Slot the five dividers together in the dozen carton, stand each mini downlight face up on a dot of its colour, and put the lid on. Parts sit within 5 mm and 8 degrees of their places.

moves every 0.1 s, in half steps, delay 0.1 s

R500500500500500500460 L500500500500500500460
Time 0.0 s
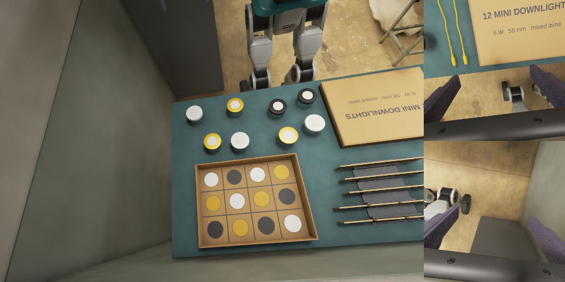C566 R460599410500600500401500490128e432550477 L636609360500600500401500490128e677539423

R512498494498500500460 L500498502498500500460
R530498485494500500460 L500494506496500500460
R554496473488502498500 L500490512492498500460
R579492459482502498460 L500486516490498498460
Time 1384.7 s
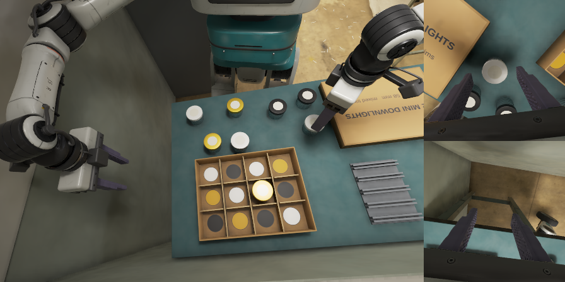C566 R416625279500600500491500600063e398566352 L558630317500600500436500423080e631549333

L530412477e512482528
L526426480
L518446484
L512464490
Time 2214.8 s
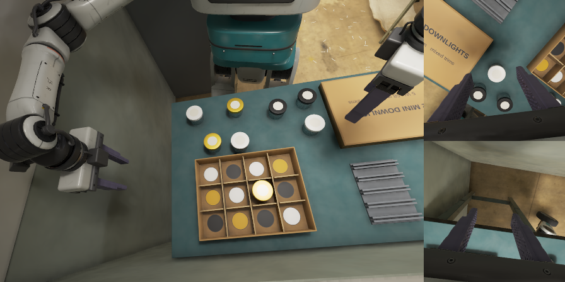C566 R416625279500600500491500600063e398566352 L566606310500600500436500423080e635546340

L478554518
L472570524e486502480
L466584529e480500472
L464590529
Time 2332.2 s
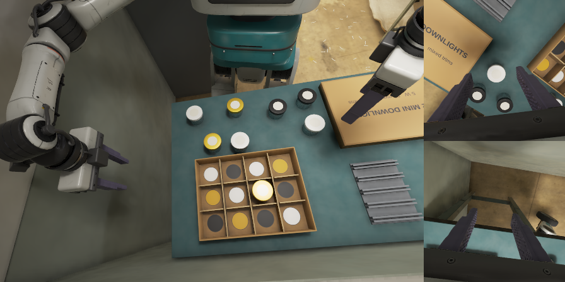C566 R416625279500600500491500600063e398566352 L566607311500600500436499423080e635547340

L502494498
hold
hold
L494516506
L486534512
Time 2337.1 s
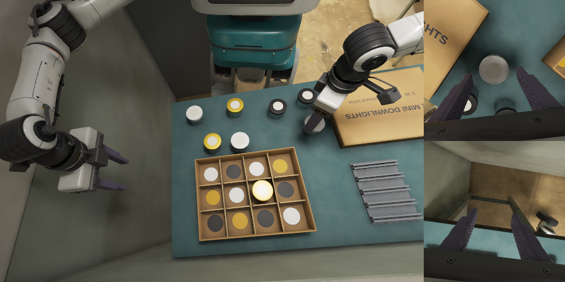C566 R416625279500600500491500600063e398566351 L555641320500600501437501423080e626550327

hold
L502508500
L502518500e504514498
L502522500e502522496
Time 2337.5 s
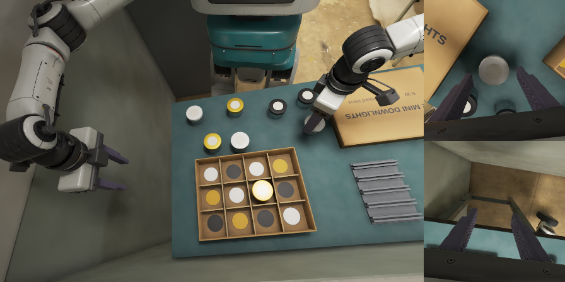C566 R416625279500600500491500600063e398566351 L555642320500600501437500423080e626550327

L500518498498502500467e502520496
L500510498e500512498
L500502500500500500500
hold
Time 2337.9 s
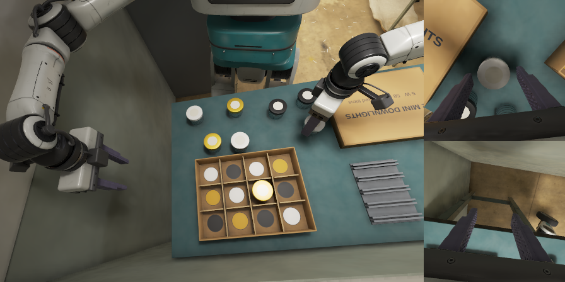C566 R416625279500600500491500600063e398566352 L555645320500600500436500423080e626554326

L500500500
hold
R504500502500500500517 L500498500
R520502508500508500500 L500482500
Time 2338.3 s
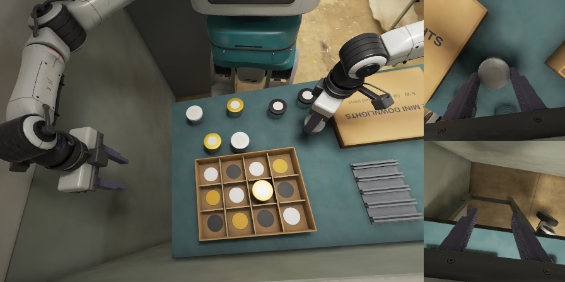C566 R416625279500600500491500600063e398566351 L555645320500600500436500423056e626554326

R540504515500516500500 L498460500
R570508525500528500500 L496434492
R595510532500538500500 L492420476
R613512538500544500500 L479436440
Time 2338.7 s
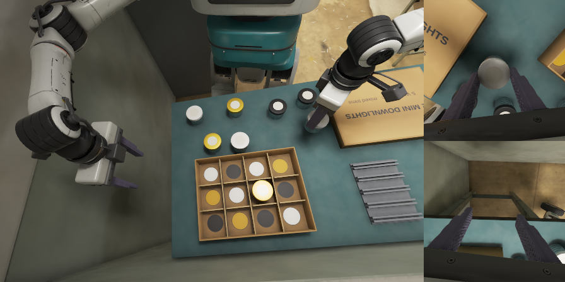C566 R427626283499600500507501600080e398567352 L554634318500600500436500423056e627552328

R621512542502548498500 L466462405e453470465
R623514542502548498500 L458484387e443478455
R623514542500548498500 L456494383e437490453
R623514544500550498500 L458500383e431498453
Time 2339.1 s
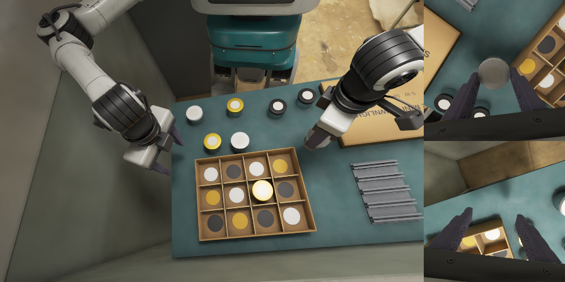C566 R453629292499600500541501591080e402568348 L547627298500600501436501423056e619546322

R623512544502550498500 L458502383e431502457
R623512542502550500500 L458502383e425508457
R621514542500548500500 L460502383e421512461
R609524538500544498500 L462502393
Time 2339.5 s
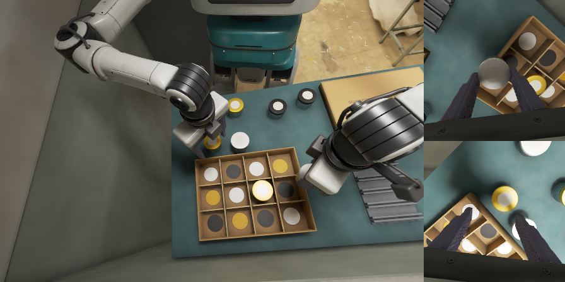C566 R481632302499600500571501570080e414570339 L538627272500600502436501423056e603546312

R589534532500538498500 L466504407
R558538519500524498500 L475502430
R530536509500512498500 L485502452
R510522504 L494502474
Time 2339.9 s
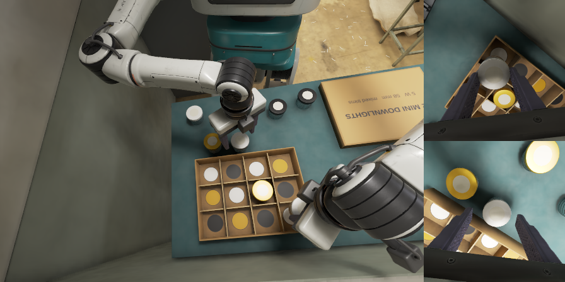C566 R497639308500600500585500552080e426574333 L531627255500600501436501423056e587550305

hold
R500500500 L500500500
hold
L500502500
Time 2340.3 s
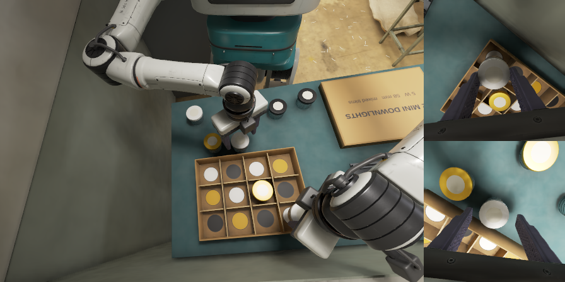C566 R498641308500600500586500551080e427576333 L530627253500600500436500423056e584551305

R500504500 L500516500
R500508500 L500534500
R498510500 L500552500
R498512500 L500560500
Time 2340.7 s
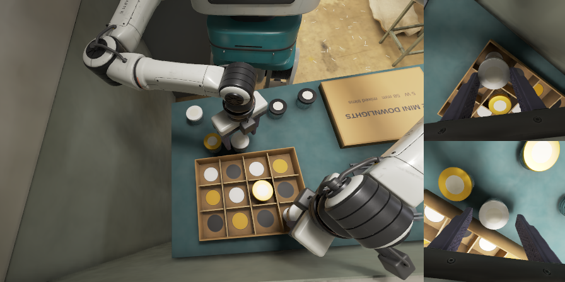C566 R498642308500600500586500551080e427576333 L530632253500600500436500423056e584553304

R500512500 L500552500
R500512500 L500538500
R500510500 L500526500
R500508500500500500467 L500518500500500500510
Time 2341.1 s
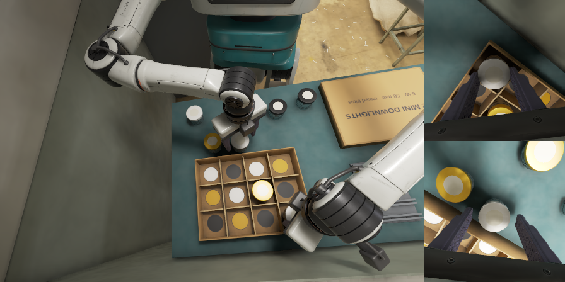C566 R498644308500600500586500551080e427577333 L530643253500600500436500423056e583558303

L500508500500500500509
hold
R500500500
hold
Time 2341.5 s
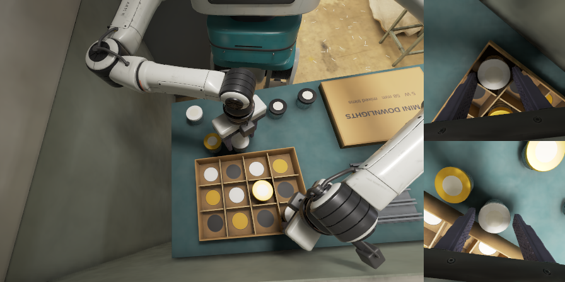C566 R498645308500600500586500551059e427578333 L530644253500600500436500423066e583560303

hold
L500496500
R500496500 L500480500
R500492500 L506462502500500500515
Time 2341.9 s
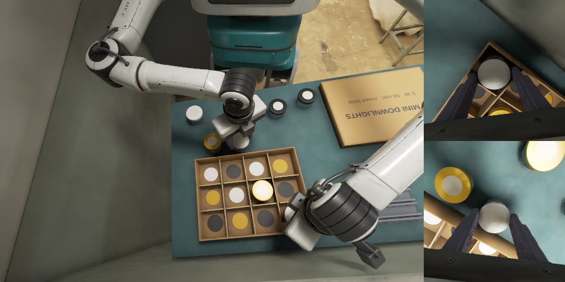C566 R498645308500600500586500551057e427578333 L530644253500600500436500423065e583559303

R500486500 L532452517e540462513
R500482500 L563456535500496500500
R500478500 L589472548500494500500
R500476500 L605490556500494500500
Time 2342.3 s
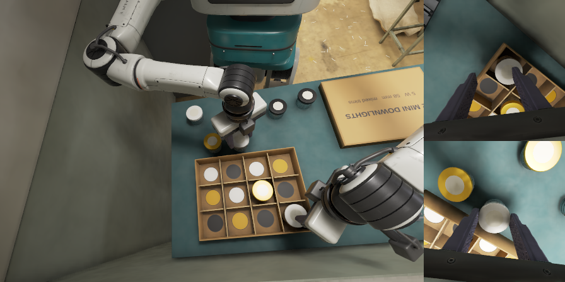C566 R498642308500600500586500551057e427577333 L540634258500600499438500422068e592553306

R500472500 L611498560502494500500
R502468500 L613500560502492500500
R500466498 L613500560502492500500
R500464494 L613500560502494498500
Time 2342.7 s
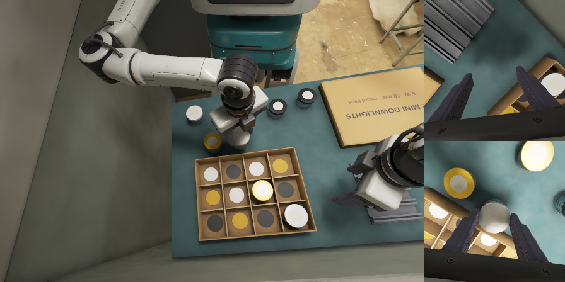C566 R498636308500600500586500551057e427574333 L564634271499600499442499419080e617552318

R498466482500496500500 L611500560502494498500
R495474470500494502500 L611500560502492498500
R495480462500494500500 L613502560502492498500
R495486460500492500500 L615502560502494498500
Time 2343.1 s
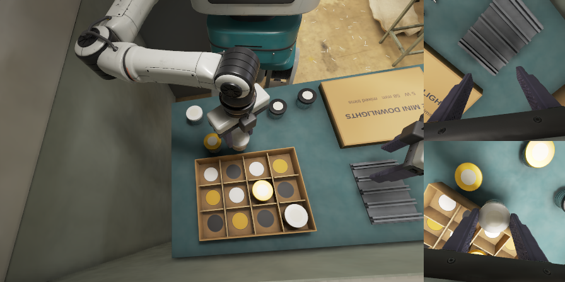C566 R497629303500600500585500553057e428570332 L588633284500600499446499416080e636558338

R495490458500492500500 L613500560502494498500
R495494456498492500500 L613498558502494498500
R495496454498492500500 L613500558502494498500e522562602
R493498454498492500500 L615500560502492498500
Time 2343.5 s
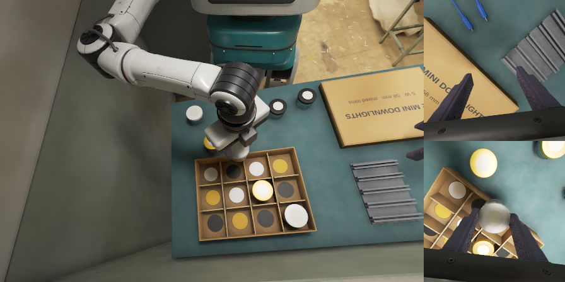C566 R496627294500600500581500559057e431568331 L613633297500600499450499413080e647569361

R493498456498492500500 L613500560502492500500
R493500456500492500500 L615500562502494498500
R495500456500492500500 L615502560502494498500e497506576
R495500458498492500500 L615500560502492498500e497480574
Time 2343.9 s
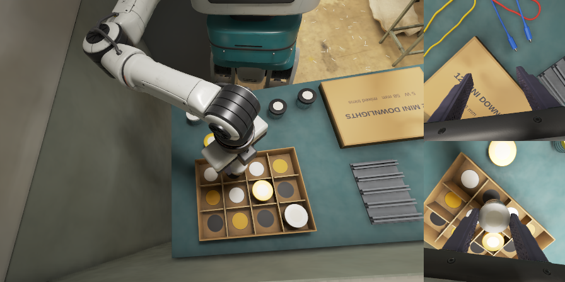C566 R495627284500600501577499563057e435567330 L636634310499600499455499411080e648582382

R495500460498494500500 L615498560502492498500e495482562
R495500462498494500500 L615498560500494498500e495478550
R497500466500494500500 L615500560500494498500
R495498470500494500500 L613498558502492498500
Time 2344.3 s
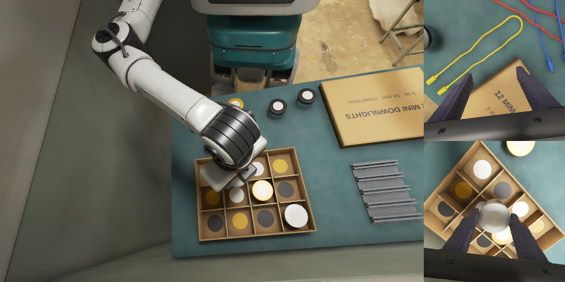C566 R494627275500600500574500567057e441567329 L661633324499600500459499409080e647578396

R496500474 L613500558502492498500
R498500476498496500500 L611504558500494498500e498498508
R498500480 L599514554500494498500e500502500
R498500484498496500500 L583526545500494498500e502502494
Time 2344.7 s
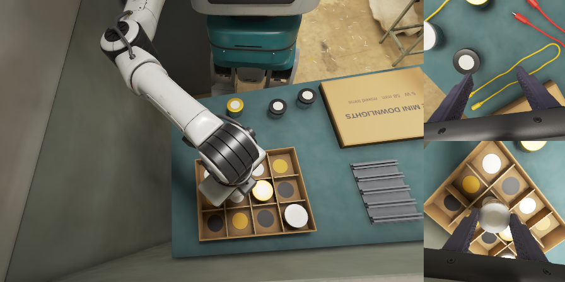C566 R493627270500600500572500570057e446566328 L685634337499600499464499407080e646576400

R500500488 L554532527e500504496
R500500490 L528534514
R498498494 L510522504
hold
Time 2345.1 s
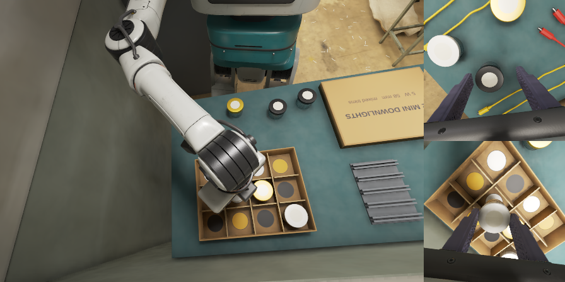C566 R493627267500600500571500571057e449566328 L695641342499600500466499406080e646577399

hold
hold
R502516500 L496500506
R500536500502500500500 L492500512
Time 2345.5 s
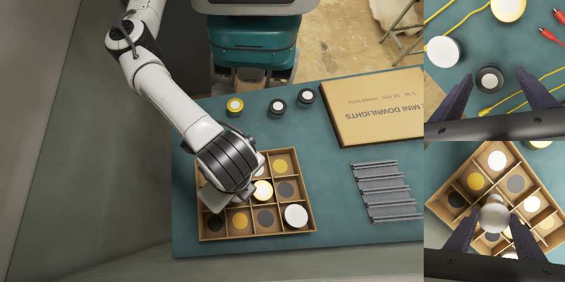C566 R493627267500600499571500571057e449566328 L695641342500600500466500406080e646577399

R500552502 L490502516
R500560502 L490506514
R500552500 L492514510
R500540500 L496518506
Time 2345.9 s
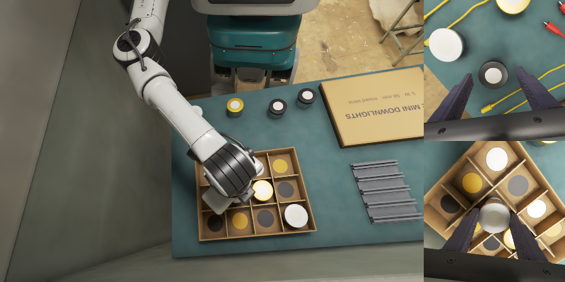C566 R493639267500600501571499571057e449571328 L693642346500600500466500406080e645577403

R502528500 L500516502
R500518500500500500510 L500514500500500500467
R500508500500500500508 L500510500
R500502500
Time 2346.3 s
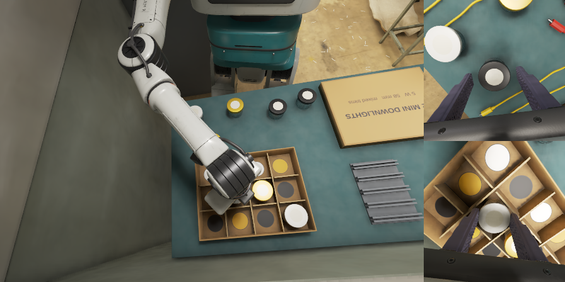C566 R493644267500600500571500571057e449574328 L693645346500600500466500406080e645578403

hold
hold
hold
R500496500 L500496500
R500480500 L500478500e500500500
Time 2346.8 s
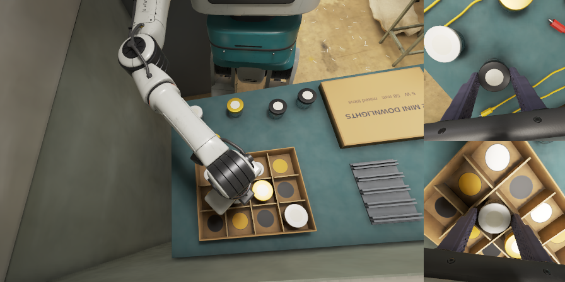C566 R493645267500600500571500571065e449574328 L693645346500600500466500406056e645578403

R500464506500500500516 L498456498e502492498
R501454532 L488432494e504486496
R501456564 L472418484502502500500e504470498
R502470594 L435434467502506500500e502466504
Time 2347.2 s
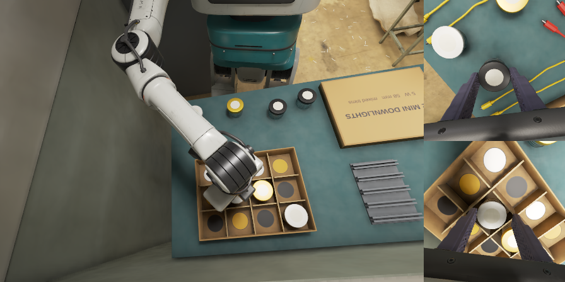C566 R493638270500600500571500571065e446571328 L692636345500600499466499406056e645577403

R504486614 L403464450500508500500e500464508
R506496624 L389486442500508500500e500474504
R506500626 L385496440500510502500e504488490
R504500626 L385500438500510502500e508502476
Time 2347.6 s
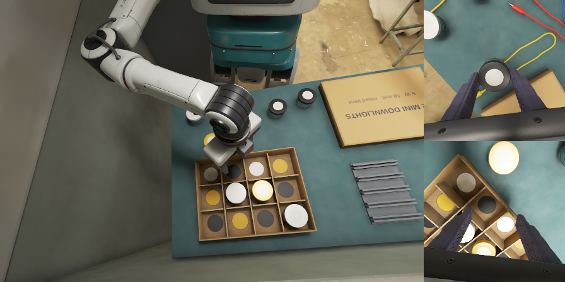C566 R494634293500600499570501571081e429571332 L674627336501600500461501408056e645570404

R504500624 L383502438500510502500e511500460
R506502624 L385502438498510502500e511502454
R506504622 L385500438498510502500
R504514610 L385498438500510502500
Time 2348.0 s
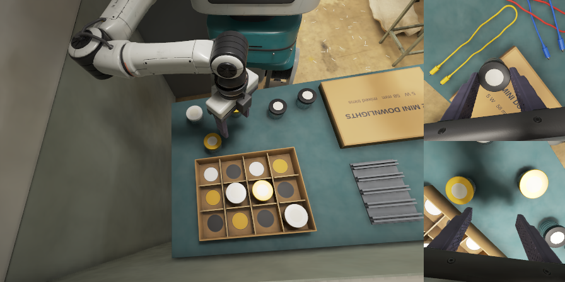C566 R495633320500600499570500571081e421572335 L649627322501600500454501411056e647569397

R504526590 L385500440500510502500
R503534558502498500500 L385500440498510502500
R503534530 L385500440498510502500
R500520512502500500500 L387500438500508502500
